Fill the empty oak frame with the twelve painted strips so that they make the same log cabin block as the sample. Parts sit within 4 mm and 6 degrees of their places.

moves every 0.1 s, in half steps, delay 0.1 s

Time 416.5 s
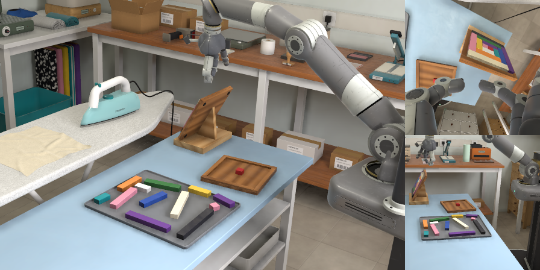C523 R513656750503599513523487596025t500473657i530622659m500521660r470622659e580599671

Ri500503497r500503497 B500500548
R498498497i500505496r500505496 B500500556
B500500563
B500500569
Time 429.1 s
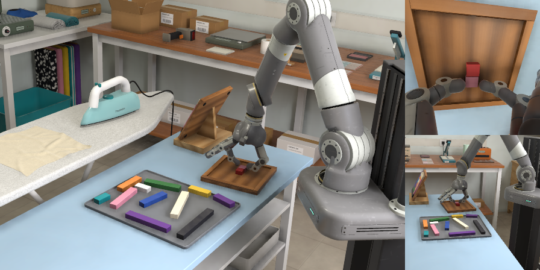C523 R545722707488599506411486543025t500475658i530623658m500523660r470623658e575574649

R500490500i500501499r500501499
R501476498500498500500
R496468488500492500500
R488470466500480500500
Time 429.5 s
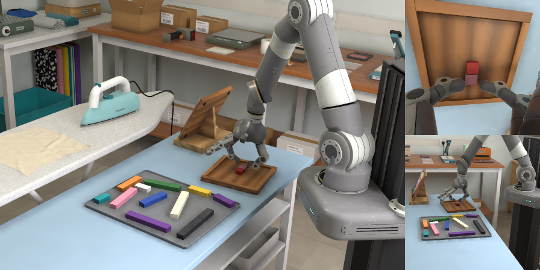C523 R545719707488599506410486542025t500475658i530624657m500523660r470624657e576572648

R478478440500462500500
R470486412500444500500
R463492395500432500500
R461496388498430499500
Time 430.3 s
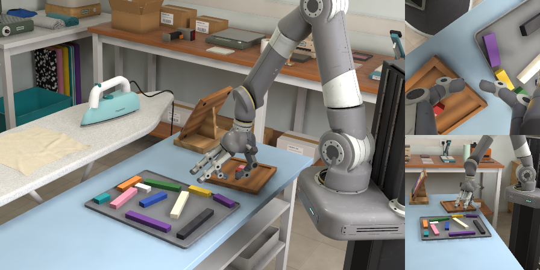C523 R531715666488599495411487456025t500475658i530625657m500523660r470625657e581565633

R473520422497450501500
R484514453497470501500
R492506478498488499500
hold
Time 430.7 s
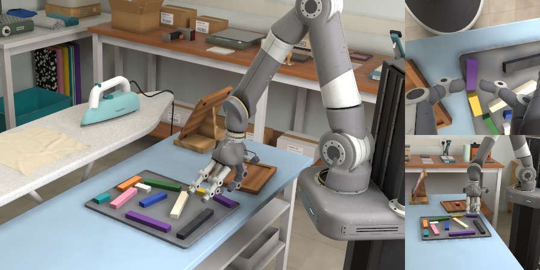C523 R526719652490599491430486430025t500475658i530625657m500523660r470625657e578566632

R498500499499500502500
hold
R500500500
R500506500
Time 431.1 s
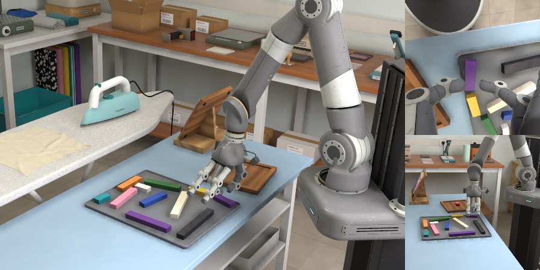C523 R526719651490599490430486430025t500475658i530625657m500523660r470625657e578566632

R500518500
R497524501
R497524501
R500520500
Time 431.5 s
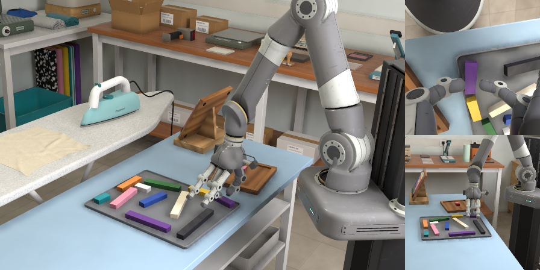C523 R526723652490599490430486430025t500475658i530625657m500523660r470625657e575568634

R500514500500500500500
hold
R500502500
hold
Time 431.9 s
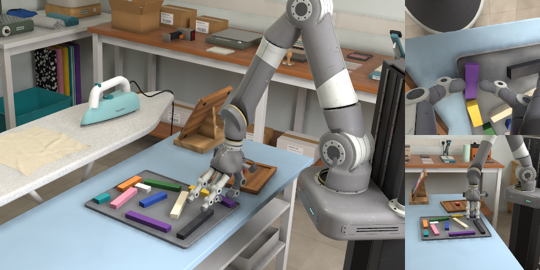C523 R526725652490599490430486430025t500475658i530625657m500523660r470625657e573569637

R500500500
hold
Rt500505500m500495500
hold
Rm500495500
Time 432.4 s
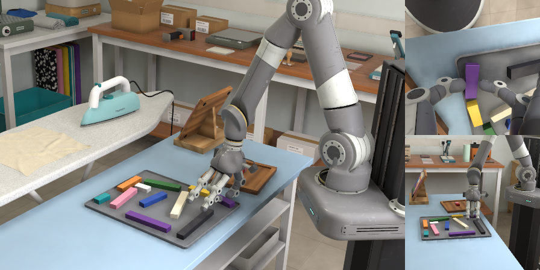C523 R526725652490599490430486430021t500477658i530625657m500521660r470625657e573569637

Rt500500501m500498500
Rt500500499i500498502m500497498r500498502
Ri500494505r500494505
Rt500501499i500493506m500496498r500493506
Ri500494505r500494505
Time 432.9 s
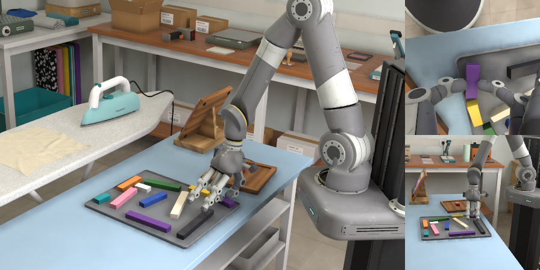C523 R526725652490599490430486430018t500478657i530621660m500518660r470621660e573569637

Ri500494505m500497499r500494505
hold
Ri500497502r500497502
R500486500
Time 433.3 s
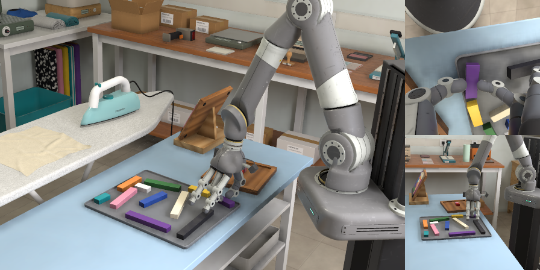C523 R526725652490599490430486430017t500478658i530615665m500518660r470615665e573569637

R500460500
R503446503500504500500t500502499i500498501r500498501
R507450511500508500500
R516464535499524497500i500497502r500497502
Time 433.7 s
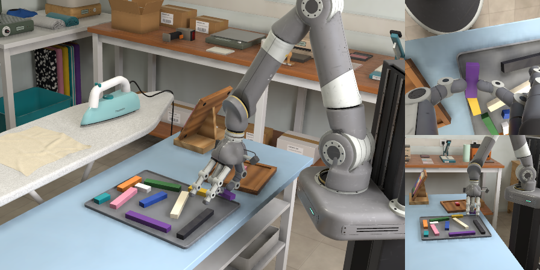C523 R526717652489599491429486431017t500478658i530612667m500518660r470612667e578566631

R529476565499548497500
R543486586500566500500
R549494599500574500500
R552502604500578500500
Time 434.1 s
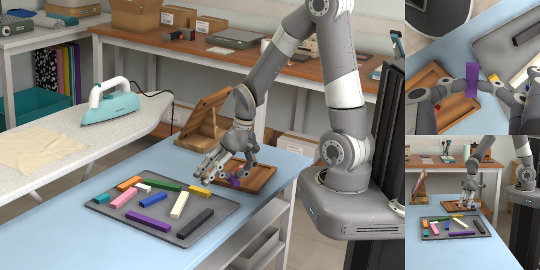C523 R533712667487599495408486464017t500478658i530610668m500518660r470610668e584564629

R553506606501580498500
R552512602503576499500
R547520594503570499500
R537520573503554499500
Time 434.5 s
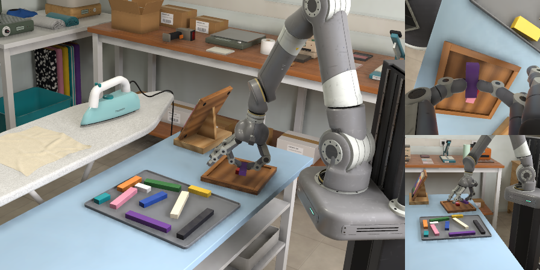C523 R545714690486599503403486522017t500478658i530610668m500518660r470610668e583566635

R521514543502532501500
R511508518502516501500
hold
hold
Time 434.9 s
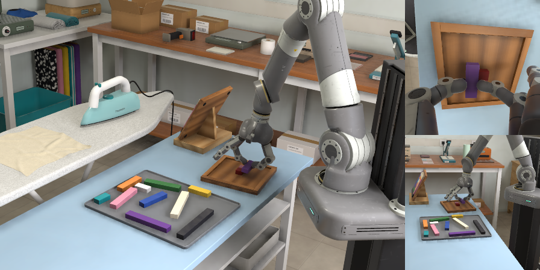C523 R549716699487599506411486543017t500478658i530610668m500518660r470610668e581568641

hold
hold
R498504499
R497510497501498498500
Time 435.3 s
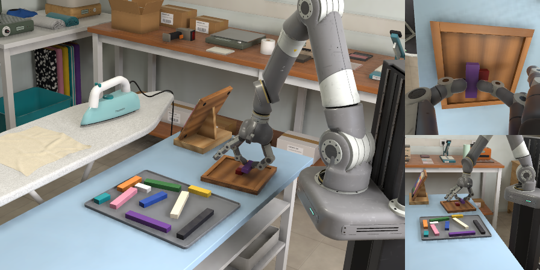C523 R549717699487599506411486543017t500478658i530610668m500518660r470610668e581568641

R497512497
R498512499
R499514502
R497516501
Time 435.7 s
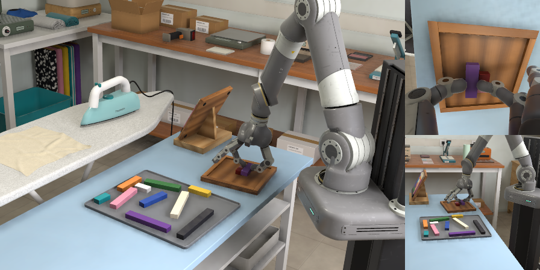C523 R548719698488599506410486542017t500478658i530610668m500518660r470610668e579569642

R496512501
R497508501
hold
hold
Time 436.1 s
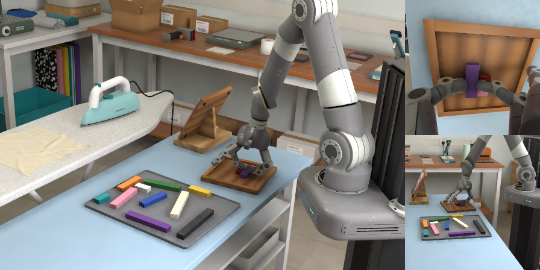C523 R548722699488599506410486542017t500478658i530610668m500518660r470610668e578571645

hold
Rt500501500m500499500
Rt500500501m500499500
Rt500498500m500502500
Rt500497500m500503500
Ri500503498m500505500r500503498
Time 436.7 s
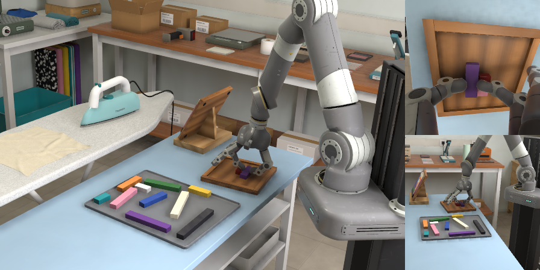C523 R548722699488599506410486542017t500477658i530610668m500518660r470610668e578571645

Ri500508494r500508494
Ri500511492r500511492
Ri500510492r500510492
Ri500507495r500507495
